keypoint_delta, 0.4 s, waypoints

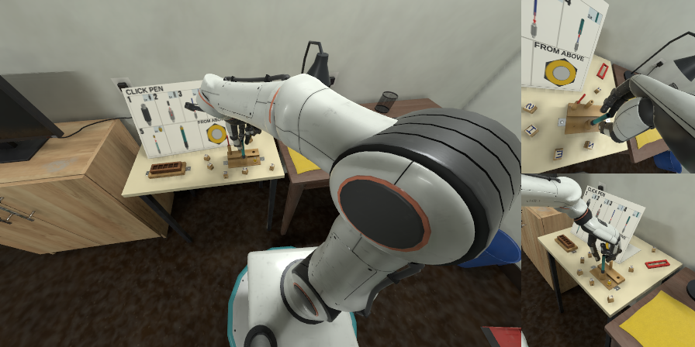R -75 478 538, 1 100 -3, 35 2 94, 19, tips 21 46 176, 34 86 178, 9 87 178, -14 57 88, -31 55 81. Base. Camera 605, 0 78 62, 100 0 0

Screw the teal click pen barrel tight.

R503497497518501507478500502t500500500i500500500m500500500r500500505l500501503 B500500500
